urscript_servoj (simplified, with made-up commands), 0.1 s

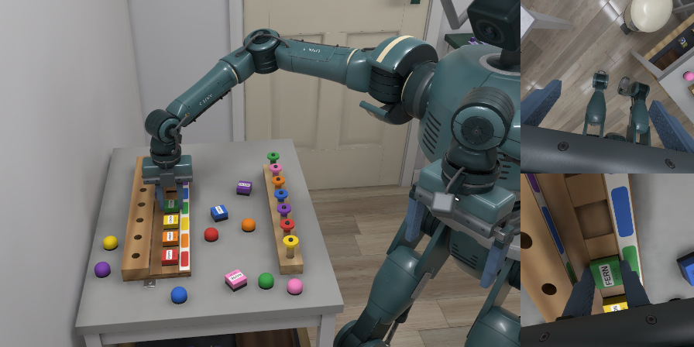R joints 93 74 -113 78 -84 69 -54, 440 -524 31, 1 1 -100, -83 55 0, 32. L joints 119 42 -93 109 -64 98 -111, 388 150 308, 0 0 -100, 0 -100 0, 110. Torso joints 369. Base. Camera 953 425 819, -53 -64 -55, -77 64 0
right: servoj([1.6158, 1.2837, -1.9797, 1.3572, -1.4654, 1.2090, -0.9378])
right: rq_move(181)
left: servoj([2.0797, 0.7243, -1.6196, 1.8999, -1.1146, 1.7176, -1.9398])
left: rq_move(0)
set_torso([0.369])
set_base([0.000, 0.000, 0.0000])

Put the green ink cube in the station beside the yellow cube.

right: servoj([1.6153, 1.2824, -1.9794, 1.3549, -1.4637, 1.2100, -0.9393])
right: rq_move(155)
set_base([0.000, 0.000, -0.0002])
